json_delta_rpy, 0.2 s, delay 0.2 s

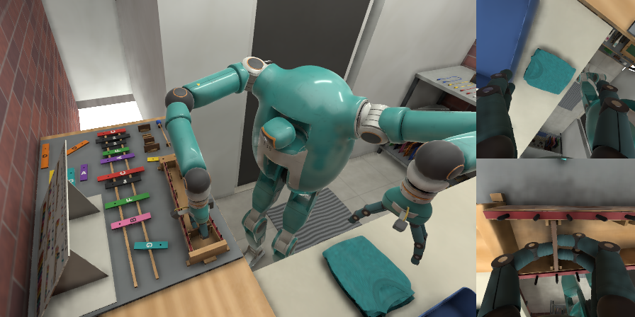R 495 -48 867, -2 0 -100, -42 -91 1, 1, tips 0 -10 129, 12 8 130, -12 8 130. L 339 403 1114, 0 0 -100, 0 -100 0, 126, tips 0 75 145, 12 -74 147, -12 -74 147. Base. Camera 872 348 1646, -62 -44 -65, -63 77 8

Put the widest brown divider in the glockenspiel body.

{"right": {"position": {"x": 0.0, "y": 0.1, "z": -0.8}, "grip": 0.00, "thumb": {"thumb_x": 0.0, "thumb_y": -6.6, "thumb_z": 4.0}, "index": {"index_x": 0.0, "index_y": 4.4, "index_z": 2.8}, "middle": {"middle_x": 0.0, "middle_y": 5.8, "middle_z": 3.4}}}
